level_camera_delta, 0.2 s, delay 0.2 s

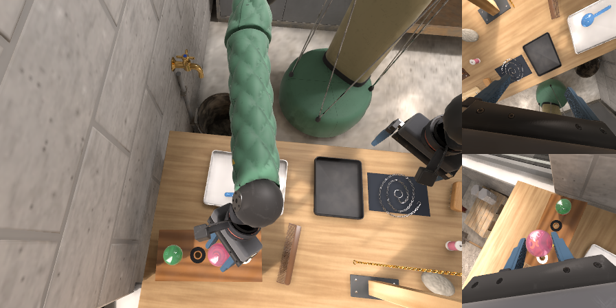R -27 673 -15, -36 82 -44, -58 17 80, 49. L 367 592 181, 0 100 0, -70 0 72, 110. Camera 912, 0 95 31, 100 0 0

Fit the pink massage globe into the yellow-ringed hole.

R501507495500500500490 L500500499
